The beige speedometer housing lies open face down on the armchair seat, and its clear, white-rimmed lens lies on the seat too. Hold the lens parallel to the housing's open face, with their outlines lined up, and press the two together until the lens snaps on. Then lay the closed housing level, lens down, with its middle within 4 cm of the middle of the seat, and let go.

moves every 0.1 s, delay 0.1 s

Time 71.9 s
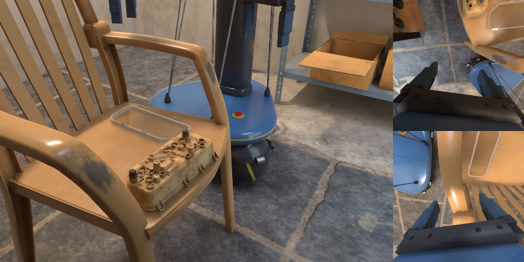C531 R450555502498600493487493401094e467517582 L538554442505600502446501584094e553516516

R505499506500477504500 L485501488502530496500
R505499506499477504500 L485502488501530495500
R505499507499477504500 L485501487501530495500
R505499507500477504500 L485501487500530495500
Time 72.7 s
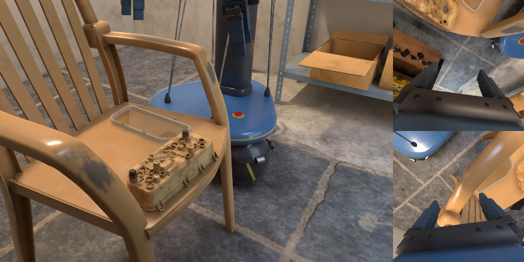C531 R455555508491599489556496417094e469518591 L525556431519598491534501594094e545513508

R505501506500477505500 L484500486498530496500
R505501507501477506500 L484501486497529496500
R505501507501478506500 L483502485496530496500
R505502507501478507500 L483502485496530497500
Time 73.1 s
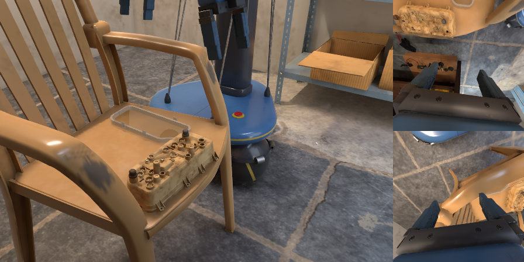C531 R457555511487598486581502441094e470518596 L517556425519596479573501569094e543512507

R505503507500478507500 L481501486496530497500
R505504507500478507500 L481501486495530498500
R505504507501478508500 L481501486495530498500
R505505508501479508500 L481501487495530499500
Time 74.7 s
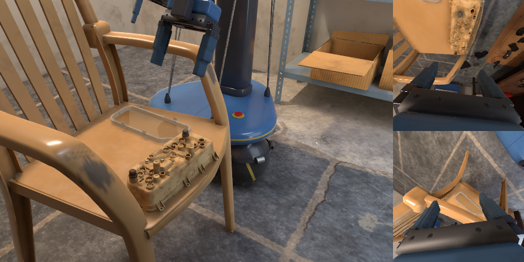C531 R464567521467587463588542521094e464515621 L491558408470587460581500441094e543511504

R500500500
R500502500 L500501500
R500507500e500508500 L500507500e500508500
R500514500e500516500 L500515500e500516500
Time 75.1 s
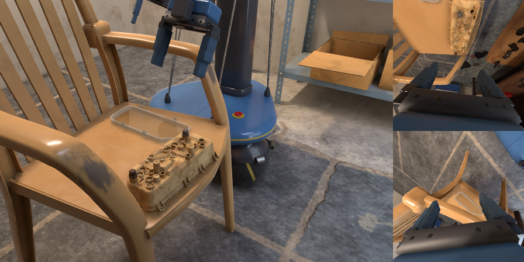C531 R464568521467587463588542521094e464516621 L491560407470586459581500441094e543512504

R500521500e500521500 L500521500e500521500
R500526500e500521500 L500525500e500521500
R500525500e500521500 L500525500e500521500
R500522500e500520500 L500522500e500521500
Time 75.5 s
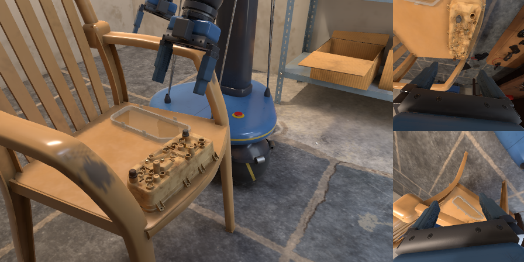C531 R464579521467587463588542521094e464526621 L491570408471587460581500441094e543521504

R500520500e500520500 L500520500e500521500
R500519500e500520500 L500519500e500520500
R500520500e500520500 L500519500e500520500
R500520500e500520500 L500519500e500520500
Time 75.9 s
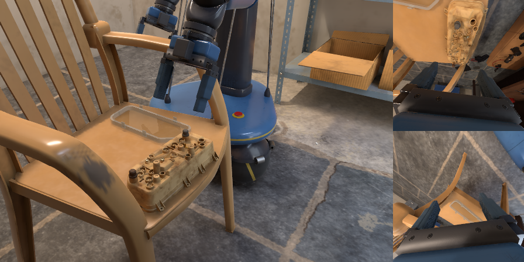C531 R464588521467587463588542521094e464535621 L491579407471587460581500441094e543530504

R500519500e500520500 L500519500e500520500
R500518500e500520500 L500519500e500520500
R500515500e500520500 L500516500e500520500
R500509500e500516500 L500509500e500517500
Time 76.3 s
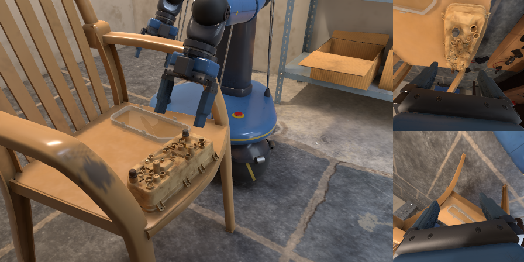C531 R464596521467587463588542521094e464543621 L491587407471587459581500441094e543539504

hold
hold
hold
hold
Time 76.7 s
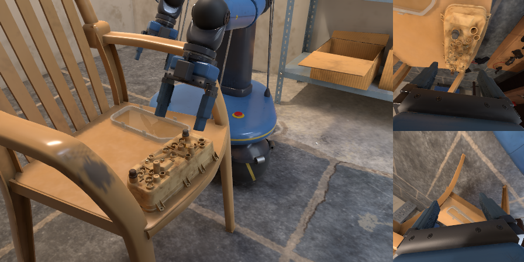C531 R464597521467587463588542521094e464545621 L491588407471587459581500441094e543541504

hold
L497509497
L494519494500499500500
L492526492
L492530492
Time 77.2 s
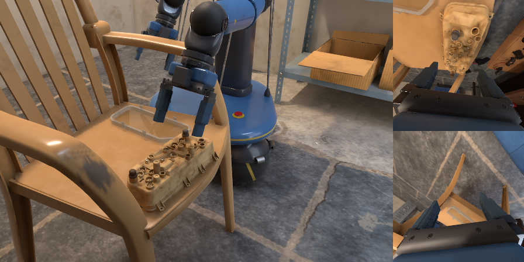C531 R464597521467587463588542521094e464545621 L490594406471587459581500442094e541540501

L495527494
L498522498500499500500
L499516500
L500512501
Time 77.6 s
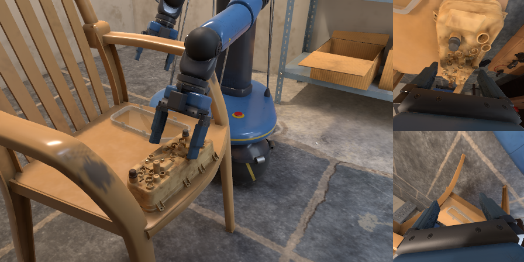C531 R464597521467587463588542521094e464545621 L487605404471587459582500443094e539538498

L500506500
hold
L500500500
L500500500500500500460
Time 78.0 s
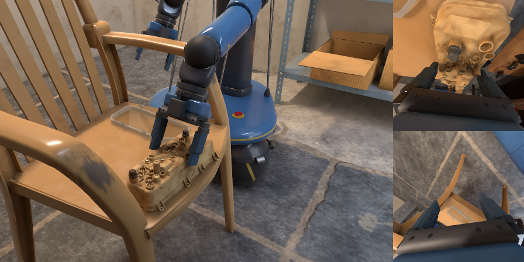C531 R464597521467587463588542521094e464545621 L487607404471587459582500443094e539538497

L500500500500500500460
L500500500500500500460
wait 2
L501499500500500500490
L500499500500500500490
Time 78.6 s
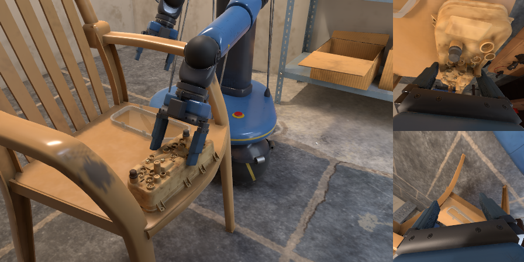C531 R464597521467587463588542521094e464545621 L488607404471587459582500443090e539538497

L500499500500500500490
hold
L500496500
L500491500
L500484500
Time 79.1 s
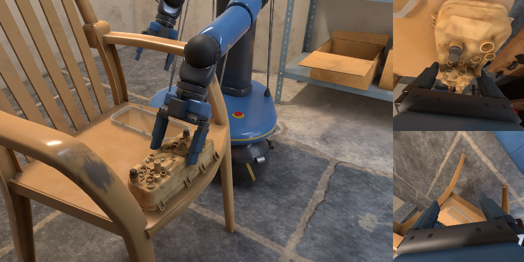C531 R464597521467587463588542521094e464545621 L487606404471587459582500443090e539538498

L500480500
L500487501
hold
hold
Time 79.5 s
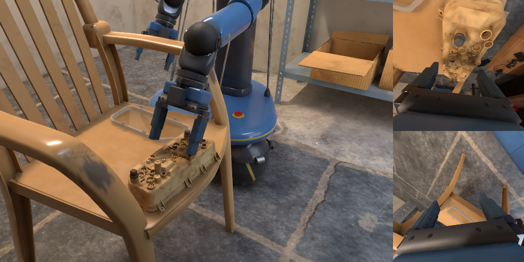C531 R464597521467587463588542521094e464545621 L487600404471587459582500443091e539538499

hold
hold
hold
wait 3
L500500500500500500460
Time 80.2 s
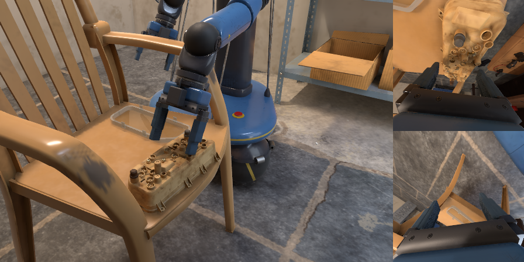C531 R464597521467587463588542521094e464545621 L487600404471587459582500443081e539538499

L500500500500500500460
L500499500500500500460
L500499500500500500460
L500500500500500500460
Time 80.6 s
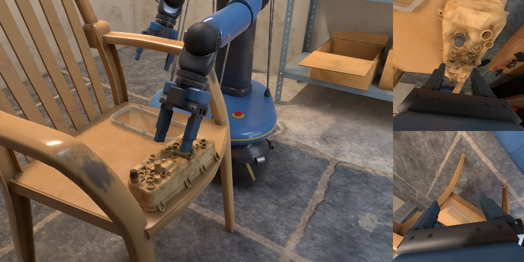C531 R464597521467587463588542521094e464545621 L487600404471587459582500443046e539538499

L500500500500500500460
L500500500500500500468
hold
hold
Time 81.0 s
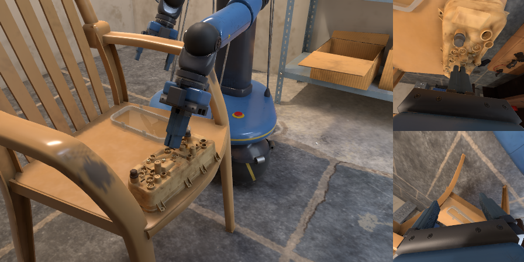C531 R464597521467587463588542521094e464545621 L487600404471587459582500443000e539538499

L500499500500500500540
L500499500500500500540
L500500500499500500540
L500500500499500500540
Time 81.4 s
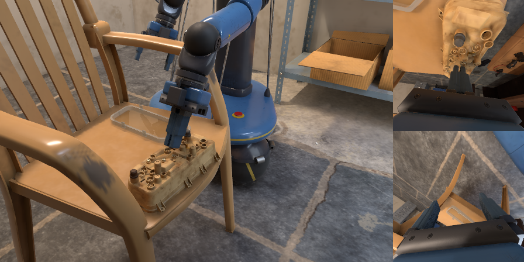C531 R464597521467587463588542521094e464545621 L487600404471586459582500443018e539538499

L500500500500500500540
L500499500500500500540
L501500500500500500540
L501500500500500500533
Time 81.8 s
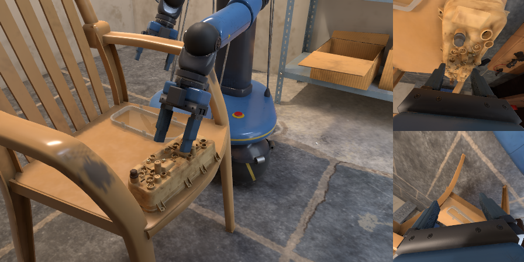C531 R464597521467587463588542521094e464545621 L487600404471586459582500443075e539538499

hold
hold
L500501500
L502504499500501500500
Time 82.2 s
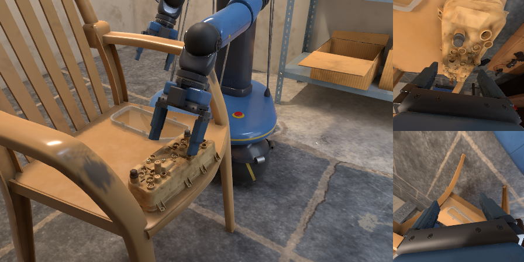C531 R464597521467587463588542521094e464545621 L488601404471586459582500443094e539538499

L503508499500502500500
L502512499
L500513500
L500511501
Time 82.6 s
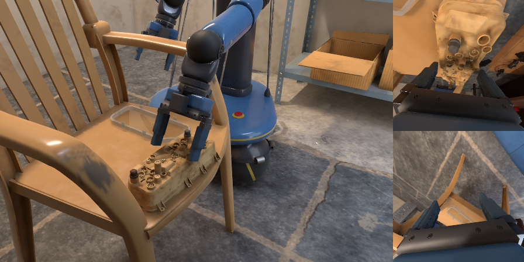C531 R464597521467587463588542521094e464545621 L488605403470586459581500441094e539538498

L501510502
R500501500 L502510502501500499460
L502510502501500498460
L501510502501500498460
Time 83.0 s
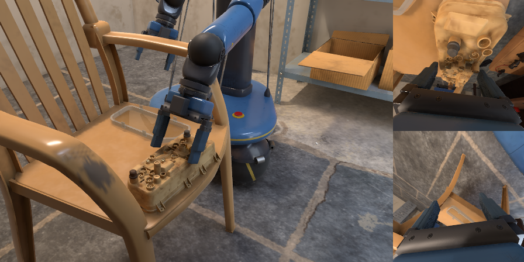C531 R464597521467587463588542521094e464545621 L488605403469586459581501441094e540538497

hold
L502510502500500497460
L503514504500501497490
L502513502499501496490
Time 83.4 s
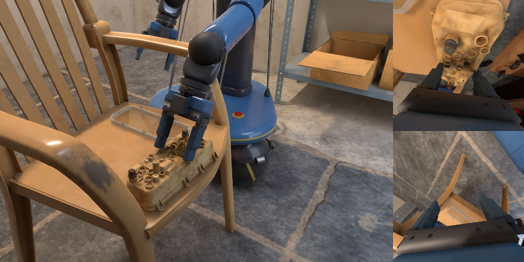C531 R464597522467587463588542521094e464545621 L488604403468586460581503441070e540538497

L502512503499500496490
L502512502500500496490
hold
R500500499
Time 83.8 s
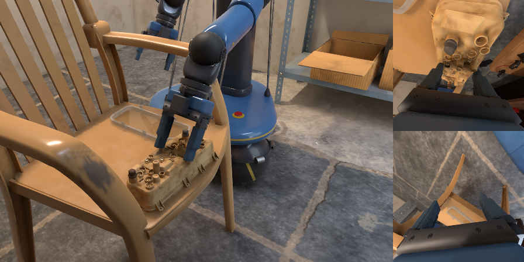C531 R464597522467587463588542521094e464545621 L488604403468586459581502442070e540538497

L501509503
L501505503
L501496502
L501488502
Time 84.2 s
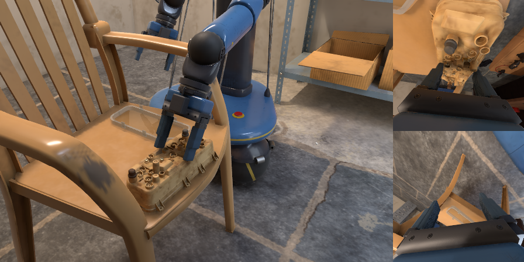C531 R464597521467587463588542521094e464545621 L488604403470587460581501442070e540538498

L500486500
L500491500
hold
hold
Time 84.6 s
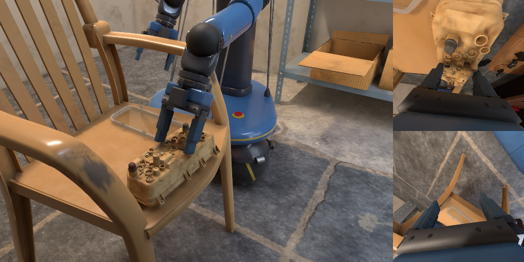C531 R464597521467587463588542521094e464545621 L488600403471587460581500441070e540538498

L500503500
L500506500
L500506500
L500506500500500500524
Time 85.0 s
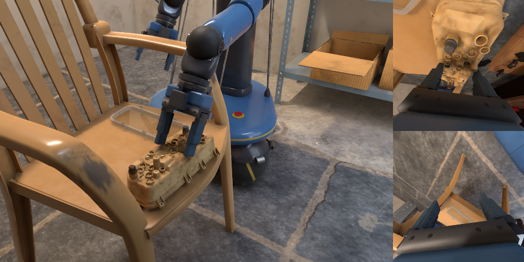C531 R464597521467587463588542521094e464545621 L488603403471587460581500441070e540538498

hold
hold
hold
hold
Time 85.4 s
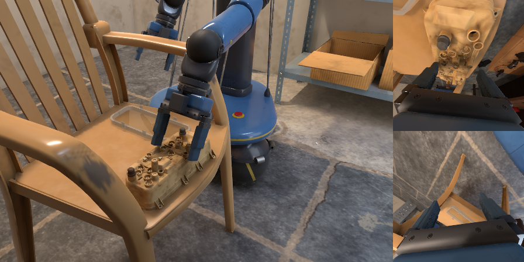C531 R464597521467587463588542521094e464545621 L488603403471587460581500441094e539538498

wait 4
L500500500
hold
L498500498
L496501497499500500500
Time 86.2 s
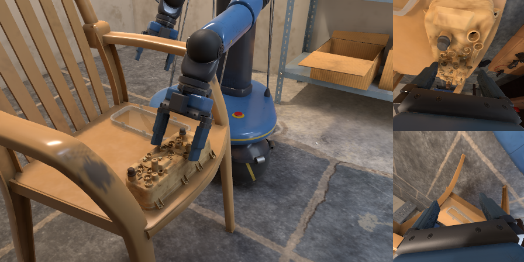C531 R464597521467587463588542521094e464545621 L488604403471587460581500441094e539538497

L495503498
L497505499
L499509500
L500512500500500500500
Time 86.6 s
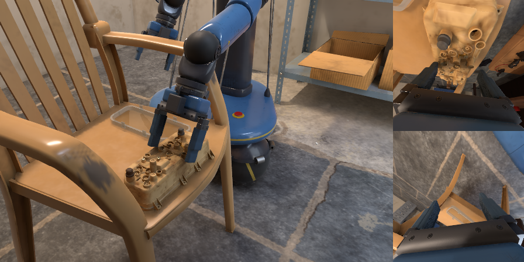C531 R464597521467587463588542521094e464545621 L487604402470586459581500441094e539537496

L500512501500500499460
L501512501500499498460
L501512501500499498460
L502511501500500497460
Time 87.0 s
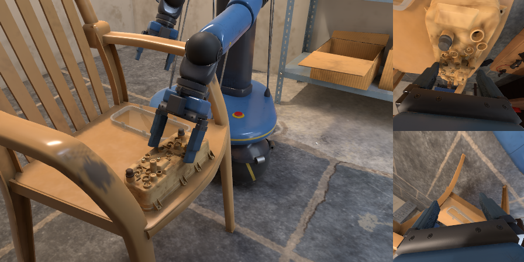C531 R464597522467587463588542521094e464545621 L486604402468585459581503441074e538537496

L503511501500500497460
R500500499 L503511501499500497490
L503511501499500497490
L503511501500499497490
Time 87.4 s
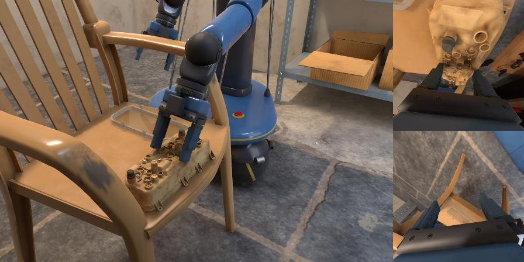C531 R464597522467587463588542521094e464545621 L486604402468585459581502441070e539537496

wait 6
L503506500500499497524
L502501500
L502498500
L501497500499500498500
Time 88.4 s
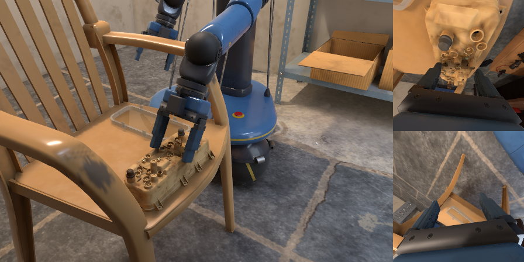C531 R464597521467587463588542521094e464545621 L487604402470586460581501442093e539537496

L500496500
R501500500
hold
R500500500
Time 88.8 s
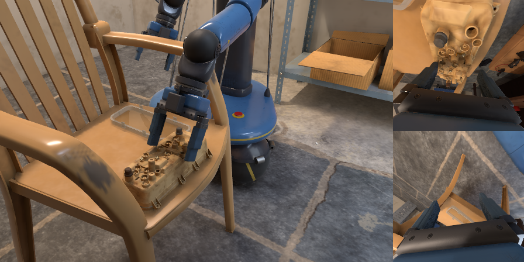C531 R464597521467587463588542521094e464545621 L487603402470586459581500441094e539537497

L500500500
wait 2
L500496500
L499492501
L495493502500498500500
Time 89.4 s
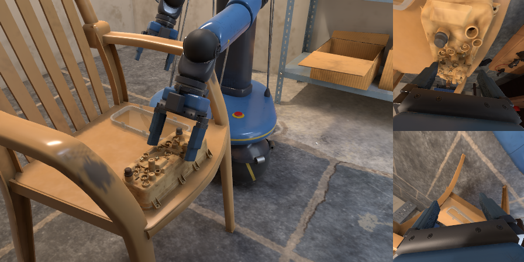C531 R464597521467587463588542521094e464545621 L486602402470586459581500441094e539537497

L491496504500496500500
L490499503500496500500
L492502503500497500500
L495504502
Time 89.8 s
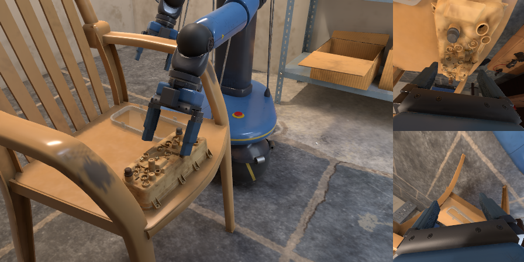C531 R464597521467587463588542521094e464545621 L483601404472586457584500445094e537537498

L498507501
L500509500
L501510500
L501510500
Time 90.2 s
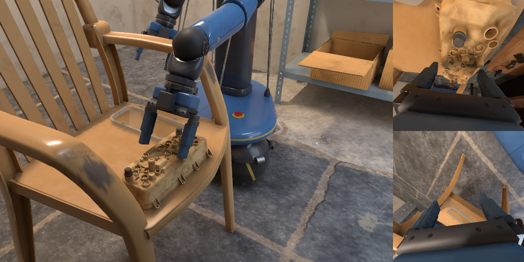C531 R464597521467587463588542521094e464545621 L482604404473586457584500446094e536537497

L500508500
L500505501
hold
hold
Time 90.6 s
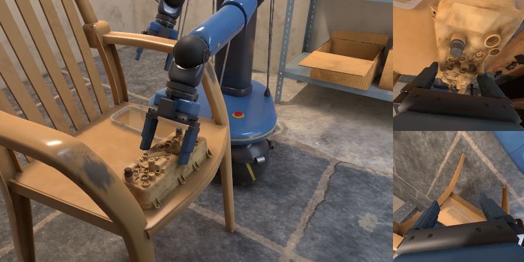C531 R464597521467587463588542521094e464545621 L482607404473586457584500446094e536537497

L500500500500500500460
L500500500500500500460
L500500500500500500460
L500499500500500500490
L500499500500500500490
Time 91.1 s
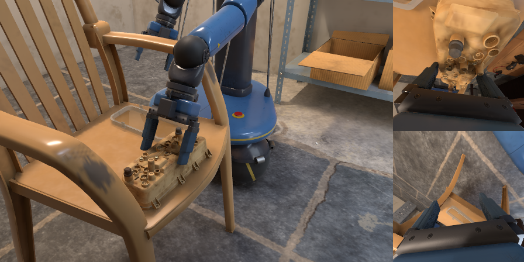C531 R464597521467587463588542521094e464545621 L482607404473586457584500446091e536537497

L500499500500500500490
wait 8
L500495500
L500492500
L500488500
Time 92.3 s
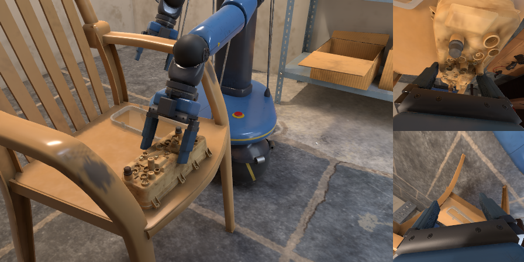C531 R464597521467587463588542521094e464545621 L482606404473586457584500446091e536537497

L501485500
L500484500
L500486500
L500491500
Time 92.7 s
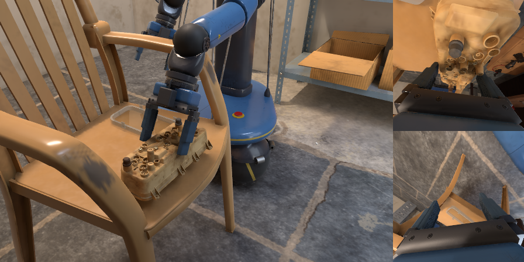C531 R464597521467587463588542521094e464545621 L482600404473586457584500446091e537537498

hold
hold
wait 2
R501502497499498499500 L498496506500495500500
R503505494496496498500 L496494513500489500500
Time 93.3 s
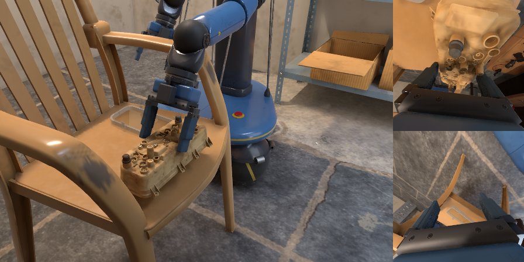C531 R464597521468587463588542521094e464545621 L482599404473586457585500447091e537538499

R504509490493494497500 L494492520500483500500
R505512485490492497500 L493490525500479501500
R503513481487492498500 L492490528499477501500
R501512479485492501500 L492491529500477500500
